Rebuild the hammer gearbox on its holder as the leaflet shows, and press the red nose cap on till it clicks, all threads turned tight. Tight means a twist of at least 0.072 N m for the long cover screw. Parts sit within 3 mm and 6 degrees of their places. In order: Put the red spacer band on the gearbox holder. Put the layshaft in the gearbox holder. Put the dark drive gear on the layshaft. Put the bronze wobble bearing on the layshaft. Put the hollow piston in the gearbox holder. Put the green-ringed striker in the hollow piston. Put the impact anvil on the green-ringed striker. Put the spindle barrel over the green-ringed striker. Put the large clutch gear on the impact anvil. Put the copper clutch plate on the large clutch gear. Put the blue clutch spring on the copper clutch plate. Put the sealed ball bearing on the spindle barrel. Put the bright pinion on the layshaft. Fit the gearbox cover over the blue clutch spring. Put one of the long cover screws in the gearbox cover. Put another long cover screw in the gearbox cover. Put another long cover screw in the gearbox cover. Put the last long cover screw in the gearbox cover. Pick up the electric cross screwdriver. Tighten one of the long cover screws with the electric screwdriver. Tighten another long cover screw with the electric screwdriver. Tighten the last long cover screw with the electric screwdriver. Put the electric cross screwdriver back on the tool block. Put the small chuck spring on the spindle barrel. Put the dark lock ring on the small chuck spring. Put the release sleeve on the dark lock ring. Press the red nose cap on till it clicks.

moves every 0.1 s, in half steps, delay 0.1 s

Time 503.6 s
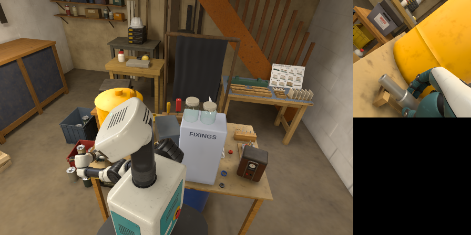C535 R389749481528591531508466594023t516528624i523567625m506566625r490540562l479540556e440690404

R501464497r500500497l500500498
R501464497
R501466497500500500500r500501497l500501498
R502476496
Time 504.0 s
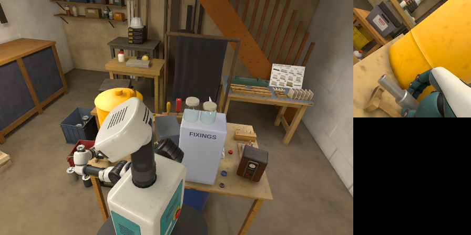C535 R389742481528591531508466594023t516528624i523567625m506566625r490540559l479540553e442692403

hold
Rt502528490r499501499l500501498
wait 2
Rr500502499
R501488497
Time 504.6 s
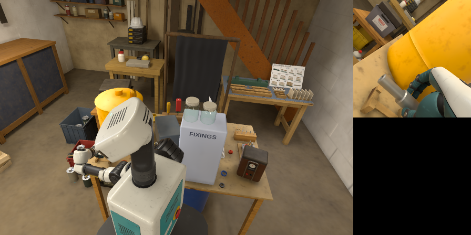C535 R389741481528591531508466594023t516528624i523566625m507566625r490542556l478542551e442693402

R499468498
R499442498
R501414497
R502394496
